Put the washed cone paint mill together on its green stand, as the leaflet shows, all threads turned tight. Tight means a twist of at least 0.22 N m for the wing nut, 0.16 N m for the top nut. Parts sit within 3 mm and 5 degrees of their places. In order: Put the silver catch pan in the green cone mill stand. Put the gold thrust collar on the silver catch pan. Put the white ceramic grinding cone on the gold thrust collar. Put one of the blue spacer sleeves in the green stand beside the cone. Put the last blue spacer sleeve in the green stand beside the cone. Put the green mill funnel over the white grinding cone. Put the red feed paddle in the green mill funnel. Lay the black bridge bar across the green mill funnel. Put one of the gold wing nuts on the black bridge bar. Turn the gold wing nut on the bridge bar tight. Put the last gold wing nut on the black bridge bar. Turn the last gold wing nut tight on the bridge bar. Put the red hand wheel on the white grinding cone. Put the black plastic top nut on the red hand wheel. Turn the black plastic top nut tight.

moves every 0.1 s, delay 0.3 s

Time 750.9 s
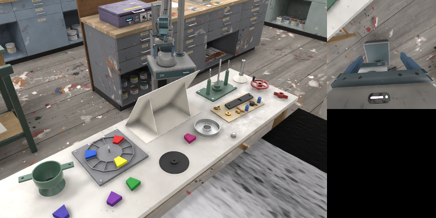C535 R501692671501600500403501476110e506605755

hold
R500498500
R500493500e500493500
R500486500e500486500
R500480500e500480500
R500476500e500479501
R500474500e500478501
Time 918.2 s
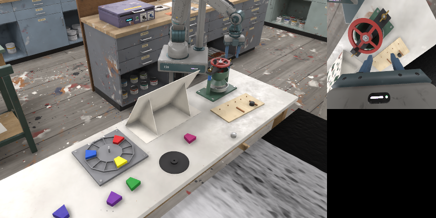C535 R604671623501600501600499501047e533579664

R524543477499497500500
R524544477499497500500
R524544477499496500500
R524544477499496500500
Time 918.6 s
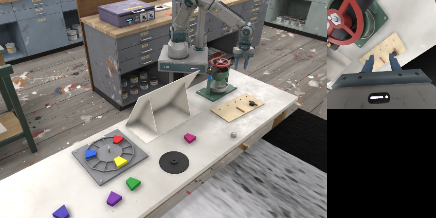C535 R616686612501600501600499507043e543592647

R523544477499497500500
R522543478499497500500
R519538481
R515530486499498499500
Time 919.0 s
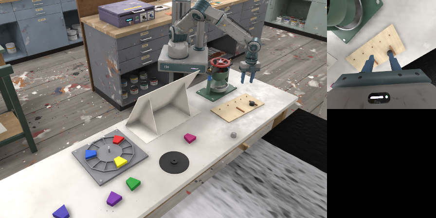C535 R626704602500600501599500512043e554607636

R510520490
R506513494
R504506497
R501502499500500500500
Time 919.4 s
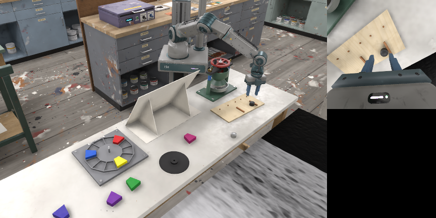C535 R634719594500600500599500515043e563622630

hold
hold
hold
hold
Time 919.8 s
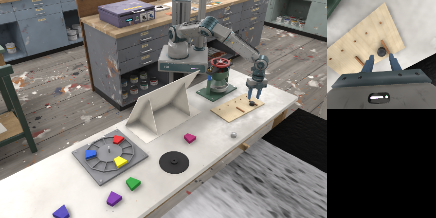C535 R636723593500600500599500515043e565626629

hold
R501510500500501500500
R501520501500502500500
R501523501
R500519500
R500511500
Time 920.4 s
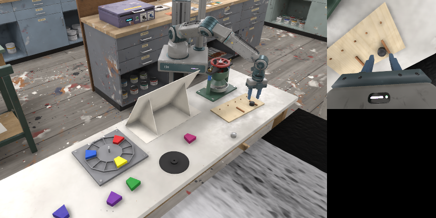C535 R636724593500600500599500515043e566627629

R500504500
hold
R500499500500500500460
R500500500500500500460
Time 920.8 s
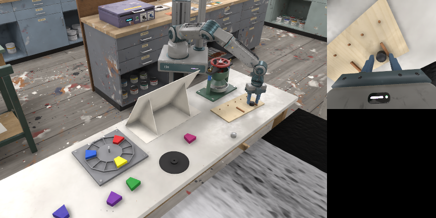C535 R636732593500600500599500513043e567631628

R500500500500500500460
R499500501500500500490
R500500500500500500490
R500500500500500500490
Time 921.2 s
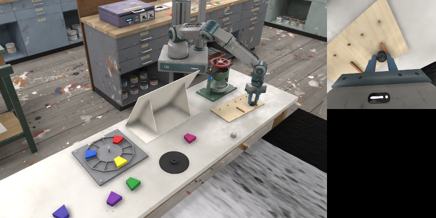C535 R637732593500600500599500513029e567631628

hold
hold
hold
hold
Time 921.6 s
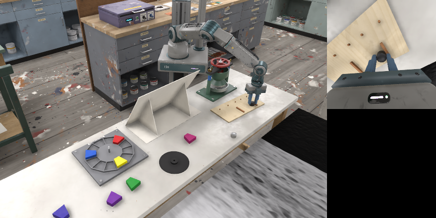C535 R636732593500600500599500513029e567631628

R498485502
R495470504
R488458511
R480456518500499500500
R477454522500498500500
R476454523501498500500
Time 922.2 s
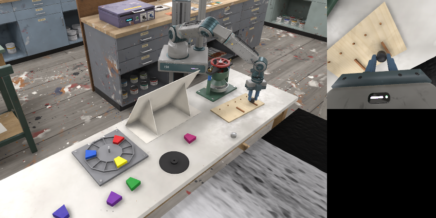C535 R635724594500600500599500514029e566627629

R476455523501498501500
R475455523501497501500
R475455524501497500500
R475456524501497500500
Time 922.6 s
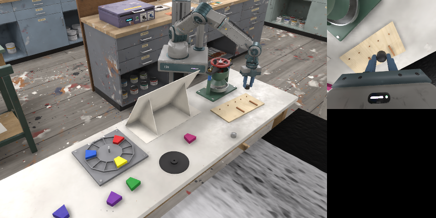C535 R626705603501600500599499516029e555609635

R475456524
R474456524500497501500
R473458526500497501500
R471463528501497500500
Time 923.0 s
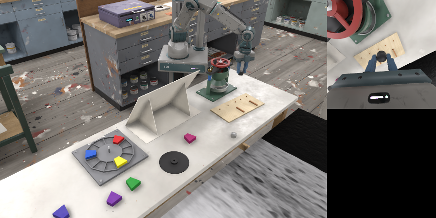C535 R616687612501600500598499520029e544593645

R467478532501496500500
R463494535501496500500
R467505532501496501500
R474508525
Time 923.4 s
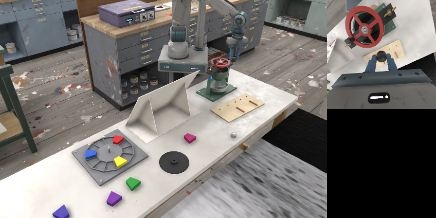C535 R604671623501600499597500524029e533580661

R483508516
R489505510
R495503505
R498501502
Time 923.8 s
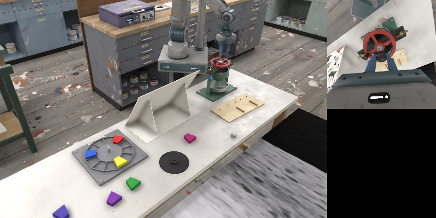C535 R592672634500600500596500529029e527573678

hold
hold
hold
hold
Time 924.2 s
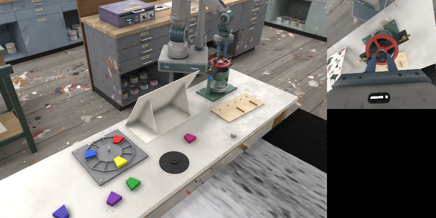C535 R590673637500600500596500529029e527571682

hold
R501504500
R502509500500499500500
R502511500
R501510500
R500506500
